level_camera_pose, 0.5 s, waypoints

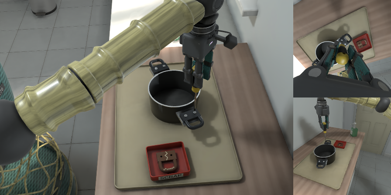R 104 597 629, 1 100 0, -60 0 -80, 27. Camera 836, -4 73 68, 100 5 0
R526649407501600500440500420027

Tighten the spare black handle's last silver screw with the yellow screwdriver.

R527649407500600500524500403018
